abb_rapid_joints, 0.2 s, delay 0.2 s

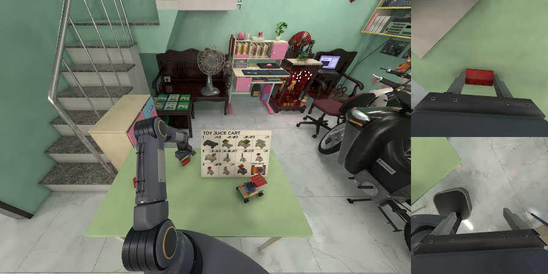R joints 10 -17 -27 115 -25 69 -24, 221 -440 1014, 0 1 -100, -10 -99 -1, 110. L joints 22 54 -4 75 -22 44 -118, 530 400 739, 0 0 -100, -94 33 0, 63. Torso joints 486. Base. Camera 48 34 1506, 67 30 -68, 40 -91 0
T_ROB_R: MoveAbsJ [9.9,-16.7,-26.7,114.8,-24.7,69.5,-23.8], vmax, fine, tool0;
T_ROB_R: g_MoveTo 110.0;
T_ROB_L: MoveAbsJ [22.3,54.3,-3.5,75.3,-22.2,44.4,-118.1], vmax, fine, tool0;
T_ROB_L: g_MoveTo 62.6;
Set_torso [486.0];
Set_base [0.0,0.0,0.0];

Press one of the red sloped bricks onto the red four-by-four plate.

T_ROB_R: MoveAbsJ [9.9,-16.8,-26.7,114.8,-24.7,69.5,-23.9], vmax, fine, tool0;
T_ROB_L: MoveAbsJ [20.6,49.4,-3.9,78.4,-21.5,46.4,-115.4], vmax, fine, tool0;
T_ROB_L: g_MoveTo 51.9;
